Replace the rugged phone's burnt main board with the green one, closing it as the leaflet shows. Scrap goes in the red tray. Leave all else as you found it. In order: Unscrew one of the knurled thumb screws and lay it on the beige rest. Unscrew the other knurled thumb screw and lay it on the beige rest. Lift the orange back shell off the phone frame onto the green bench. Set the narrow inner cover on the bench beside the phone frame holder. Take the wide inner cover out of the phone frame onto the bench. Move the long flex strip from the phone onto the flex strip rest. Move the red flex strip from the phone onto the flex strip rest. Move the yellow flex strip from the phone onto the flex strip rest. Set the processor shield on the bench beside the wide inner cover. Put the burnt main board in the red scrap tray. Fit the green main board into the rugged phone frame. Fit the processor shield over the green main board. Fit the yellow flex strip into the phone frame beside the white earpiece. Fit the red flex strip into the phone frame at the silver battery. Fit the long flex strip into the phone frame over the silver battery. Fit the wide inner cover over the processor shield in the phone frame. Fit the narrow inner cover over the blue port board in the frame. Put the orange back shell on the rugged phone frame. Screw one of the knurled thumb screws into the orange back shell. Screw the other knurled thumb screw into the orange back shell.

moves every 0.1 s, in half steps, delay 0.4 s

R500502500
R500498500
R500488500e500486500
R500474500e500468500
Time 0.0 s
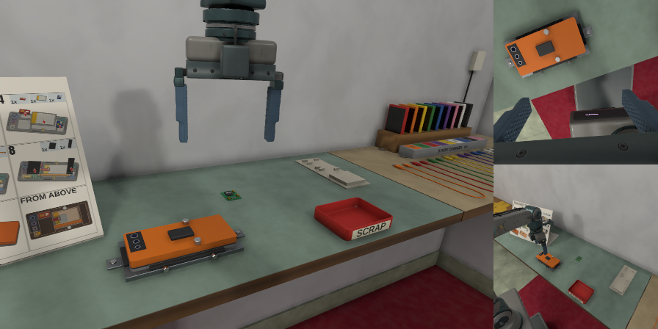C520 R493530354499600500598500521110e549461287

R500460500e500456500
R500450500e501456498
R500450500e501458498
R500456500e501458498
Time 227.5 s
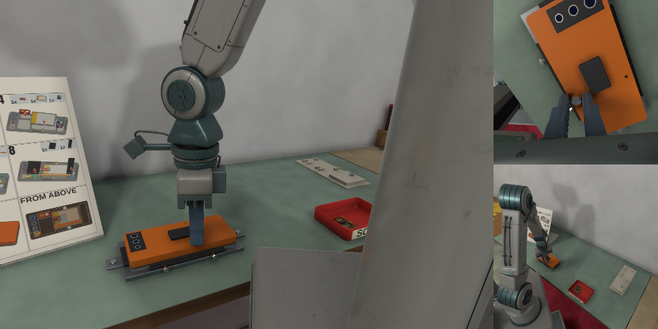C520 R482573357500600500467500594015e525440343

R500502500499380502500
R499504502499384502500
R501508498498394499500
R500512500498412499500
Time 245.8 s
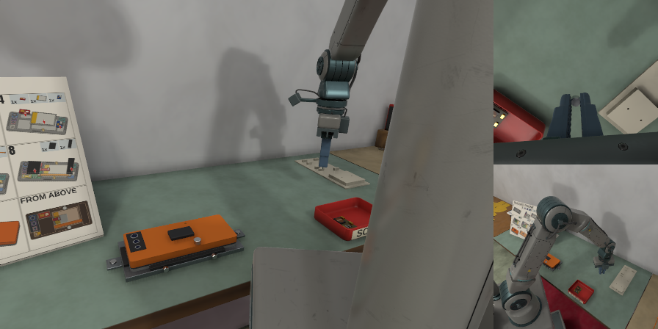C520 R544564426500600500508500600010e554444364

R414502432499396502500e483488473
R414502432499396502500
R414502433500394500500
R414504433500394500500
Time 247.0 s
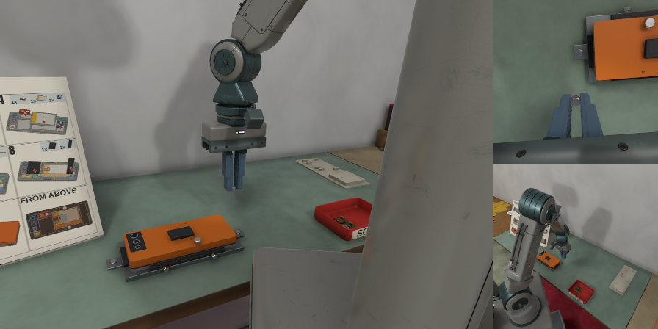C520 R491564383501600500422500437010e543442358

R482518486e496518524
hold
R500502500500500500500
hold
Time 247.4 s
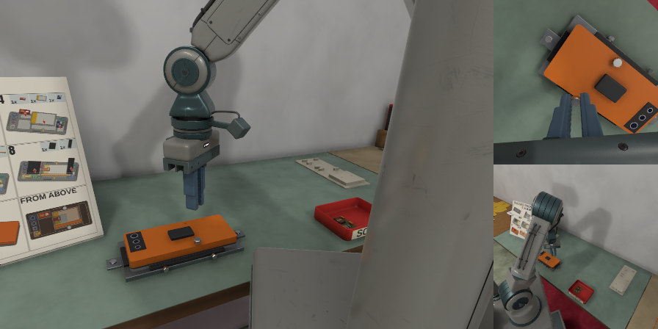C520 R477568372501600500471500404010e539450369

R499504502503500499500
R497510503512500497500
R495516502522500494500
R496516500527500492500
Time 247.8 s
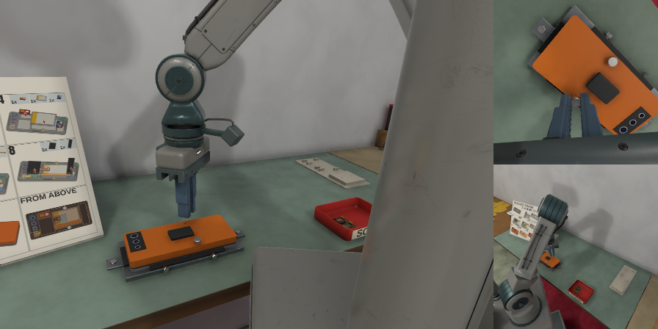C520 R476569371501600500474500403010e538451371

R498512499527500494500
R501508498517500497500
R501506498
R500506500496500500500
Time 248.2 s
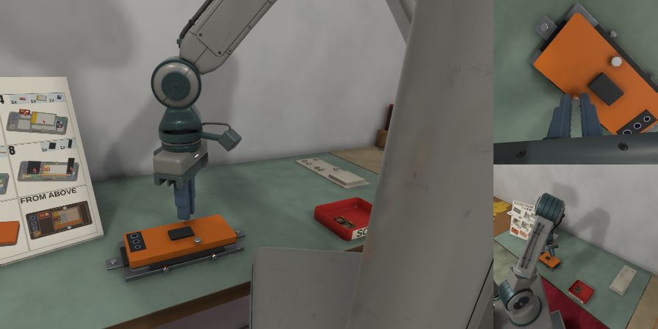C520 R475571371503599510475511404010e531450365

R501504498488500503500
R500504500480500506500
R502504501475500507497
R501506503478500506500
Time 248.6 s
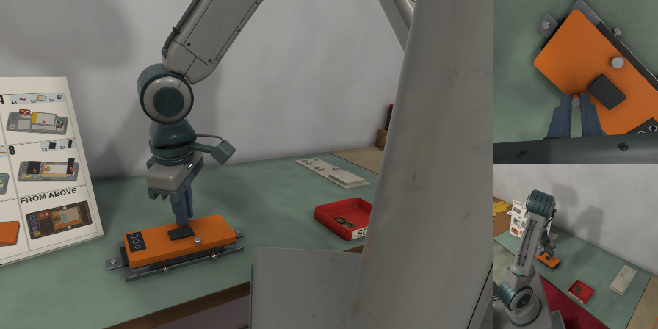C520 R475573371506598520475520405010e528449363

R500506500482500505500
R500506500
R500504500497500501500
hold
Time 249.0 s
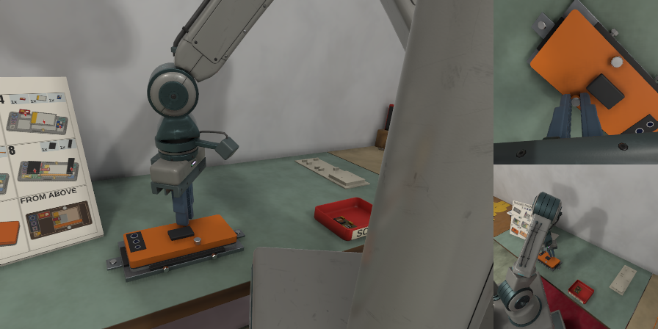C520 R475573371502600506475506403011e534452370

hold
hold
hold
hold
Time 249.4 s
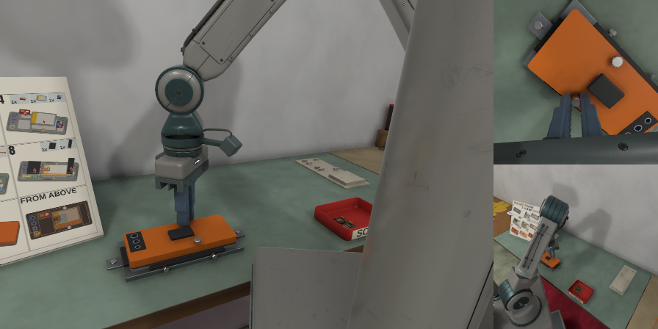C520 R475573371500600500474500403010e536453372

R500506500500508500500
R500506500500550500500
R500506500502596501500
R500506500503618499500
R500506500503624499500
R502506501503624499500
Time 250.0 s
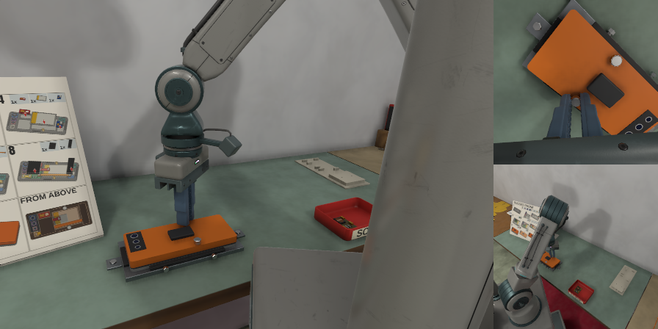C520 R475573371500600499461499408010e535452371

R502506501502624501500e473482453
R502506501503624499497
R500506500501626498497
R500506500501626498497
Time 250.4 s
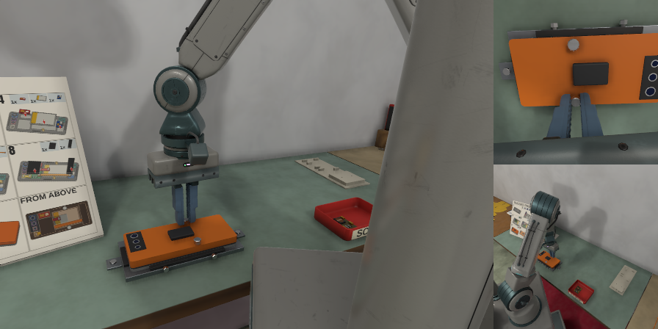C520 R475574371500600500404500470010e530449363

R500504500503624499497
R502504501503624499497
R502504501502624501497
R502504501500624500497
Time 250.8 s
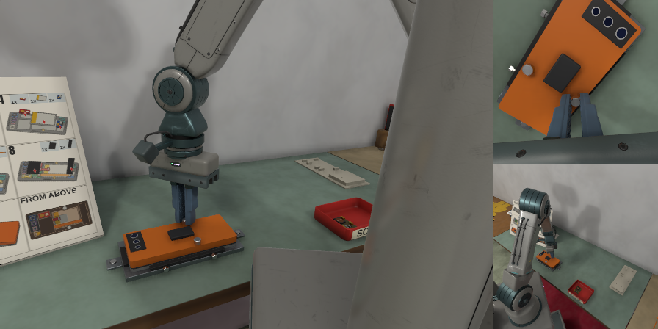C520 R475574371500600499417500556010e525446355

R502504501501624498497
R502504501501624498500
R500504500503624499500
R500504500502622501500e477498459
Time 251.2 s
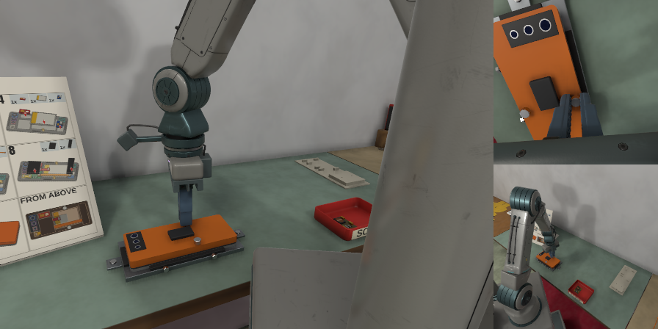C520 R475574371499600500493500600011e520445348

R500504500502622501500
R500502500502624501500
R500502500500624500500
R500502500502622501500
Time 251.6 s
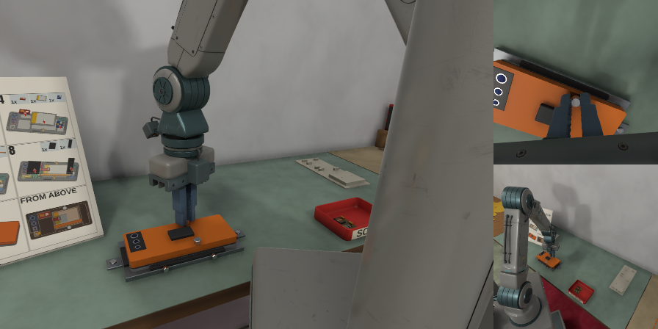C520 R475574371500600500574500568011e515445341

R500502500503622499500
R500502500502622501500
R500502500502622501500
R500502500502622501500
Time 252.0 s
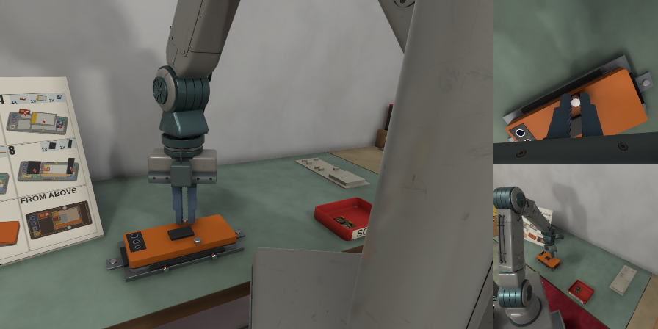C520 R475574372500600500599500484011e510445334

R500500500502622501500
R500500500502622501500
R498500499502622501500e471514457
R497500501502622501500
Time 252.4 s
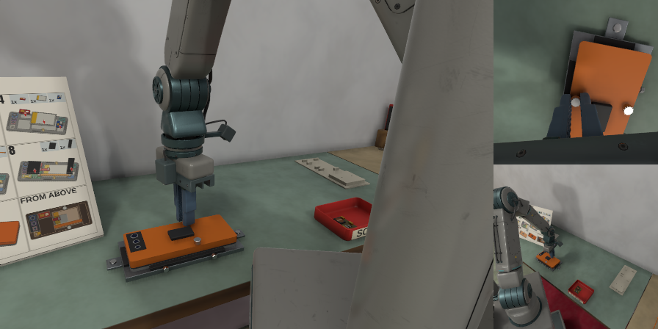C520 R475574372500600500550500413011e505447327

R497500501502620501500
R497500501502602501500
R497500501502576501500
R497498501502542501500
